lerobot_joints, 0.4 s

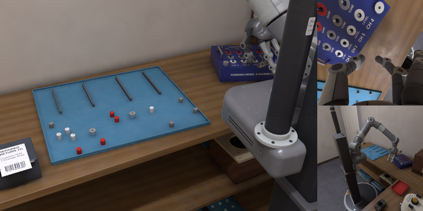R joints -24 50 -59 111 38 62 84, 535 -187 912, 0 -2 -100, -96 -29 1, 28, tips 0 -27 176, 30 120 161, 0 25 178, -30 120 161. Torso joints 786. Base. Camera -567 600 1549, 79 -28 -55, -33 -94 0
{"j1.pos": -24.3, "j2.pos": 50.1, "j3.pos": -59.1, "j4.pos": 110.6, "j5.pos": 37.8, "j6.pos": 61.7, "j7.pos": 83.5, "grip.pos": 19, "thumb_x.pos": 0.0, "thumb_y.pos": -26.9, "thumb_z.pos": 175.9, "index_x.pos": 30.3, "index_y.pos": 119.8, "index_z.pos": 161.2, "middle_x.pos": 0.0, "middle_y.pos": 24.8, "middle_z.pos": 178.2, "ring_x.pos": -30.3, "ring_y.pos": 119.7, "ring_z.pos": 161.3, "t1.pos": 786.4, "forward.pos": 0.0, "left.pos": 0.0, "turn_left.pos": 0.0}

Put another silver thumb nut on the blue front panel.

{"j1.pos": -40.2, "j2.pos": 45.6, "j3.pos": -58.8, "j4.pos": 119.6, "j5.pos": 39.1, "j6.pos": 56.0, "j7.pos": 86.5, "grip.pos": 19, "thumb_x.pos": 0.0, "thumb_y.pos": -27.6, "thumb_z.pos": 176.1, "index_x.pos": 30.3, "index_y.pos": 123.7, "index_z.pos": 157.5, "middle_x.pos": 0.0, "middle_y.pos": 25.5, "middle_z.pos": 178.0, "ring_x.pos": -30.3, "ring_y.pos": 124.4, "ring_z.pos": 157.5, "t1.pos": 786.4, "forward.pos": -0.1, "left.pos": 0.0, "turn_left.pos": 0.0}
